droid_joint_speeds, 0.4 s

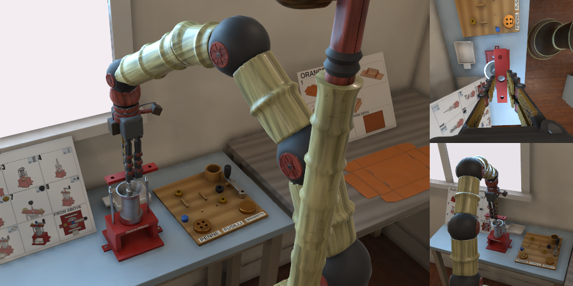R joints -2 24 17 82 0 57 -76, 673 25 276, 0 0 -100, -98 21 0, 28. Torso joints 272. Camera -304 641 1118, 61 -57 -55, -67 -74 3

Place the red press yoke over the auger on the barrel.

[0.01, 0.11, -0.02, -0.12, 0.00, 0.03, 0.02, 0.99, 0.000]
